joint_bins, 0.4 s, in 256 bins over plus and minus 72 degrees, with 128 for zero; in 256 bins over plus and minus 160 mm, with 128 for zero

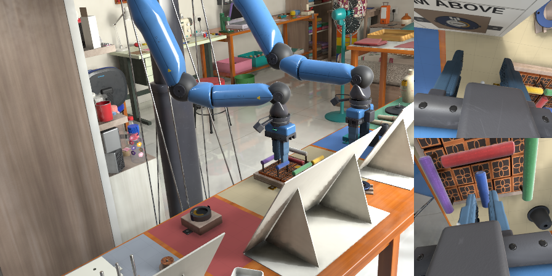R joints -35 12 79 0 -91 -55, 430 31 878, 0 0 -100, 100 0 0, 19. L joints 5 25 63 0 -89 -6, 580 264 897, -1 0 -100, 0 -100 0, 56. Torso joints 817. Base. Camera 1310 -998 1501, -72 59 -37, 66 75 -10

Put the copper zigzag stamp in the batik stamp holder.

137 109 168 128 107 119 152 128 128 128 128 128 128 152 128 128 128 128
